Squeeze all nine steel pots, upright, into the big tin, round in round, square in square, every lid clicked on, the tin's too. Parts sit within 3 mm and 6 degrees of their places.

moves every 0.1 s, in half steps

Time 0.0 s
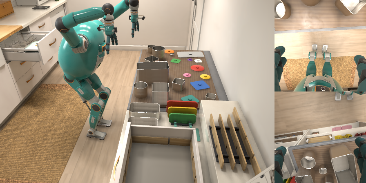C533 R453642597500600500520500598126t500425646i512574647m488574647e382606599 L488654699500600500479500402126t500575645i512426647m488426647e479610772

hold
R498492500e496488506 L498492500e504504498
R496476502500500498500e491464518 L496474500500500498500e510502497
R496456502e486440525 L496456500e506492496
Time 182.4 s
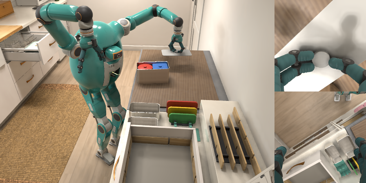C533 R441623500500600500558500581126t500425646i512574647m488574647e381576543 L567683664501600501574500432024t500523630i512482630m488483631e531621730

L437468418
L437470418
L437478416500498502500
L437486414
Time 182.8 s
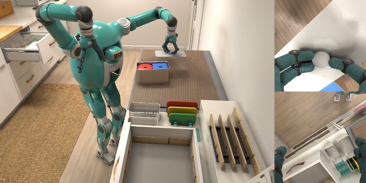C533 R441623500500600500558500581126t500425646i512574647m488574647e381576543 L553677645500600500574500433024t500523630i512482630m488483631e538623720

L435494414
L435498414e531506424
L435498414
L433498414
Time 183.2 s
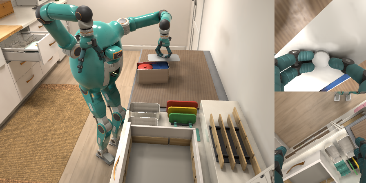C533 R441623500500600500558500581126t500425646i512574647m488574647e381575543 L539676626500600501574500433024t500523630i512482630m488483631e545625703

L435502416
L439502420498498500500
L450506435
L465506454
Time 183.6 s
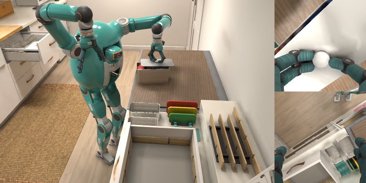C533 R441623500500600500558500581126t500425646i512574647m488574647e381575543 L527677611500600500575500433024t500523630i512482630m488483631e548627683

L481504475
hold
hold
hold
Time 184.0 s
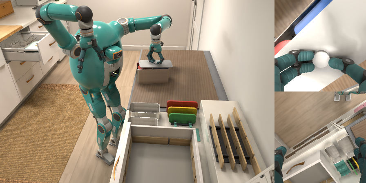C533 R441623500500600500558500581126t500425646i512574647m488574647e381575543 L525678609500600500575500433024t500523630i512482630m488483631e548627680

L491502512
L483506523502500498500
L482508527
L484510525502500498500
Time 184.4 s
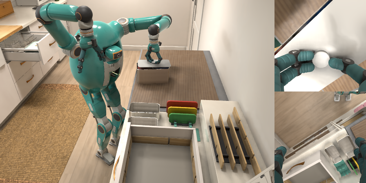C533 R441623500500600500558500581126t500425646i512574647m488574647e381575543 L522679613501600501575500433024t500523630i512482630m488483631e548628682

L489512515
L494512506
L498512502
L500512502
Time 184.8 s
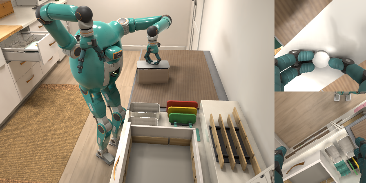C533 R441623500500600500558500581126t500425646i512574647m488574647e381575543 L521682615502600501575500433024t500523630i512482630m488483631e548629683

L500508500
L500506500
L500508500
L502512502
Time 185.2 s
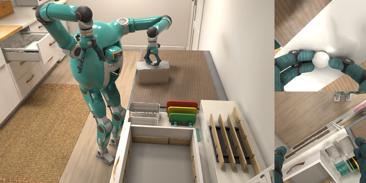C533 R441623500500600500558500581126t500425646i512574647m488574647e381575543 L521684615502600501575499433024t500523630i512481630m488483631e548630683

L500516500
L500522500e502504500
L502528502t500484492m500513494
L502530502
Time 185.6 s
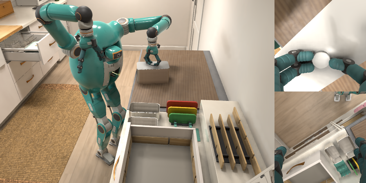C533 R441623500500600500558500581126t500425646i512574647m488574647e381575543 L521684615502600501575499433024t500523628i512481629m488483630e548629683

L502530502
hold
hold
L502516502
L502504502
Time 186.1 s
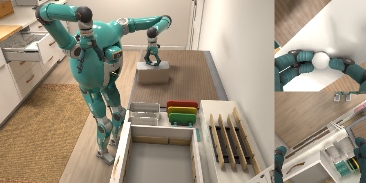C533 R441624500500600500558500581126t500425646i512574647m488574647e381576543 L521684614502600501575499434024t500523628i512481630m488482630e548629683

L502496502
L502490502
hold
L500492502
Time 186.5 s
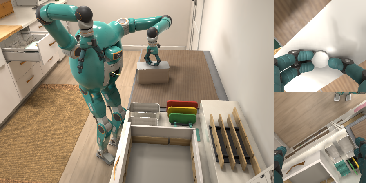C533 R441623500500600500558500581126t500425646i512574647m488574647e381576543 L521684615502600502575500434023t500522630i512481632m488482632e548629683

Lt500485491i500514492m500514491
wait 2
L500498500
L500502500t500488494i500510495m500511494
Lt500496498i500504498m500504498
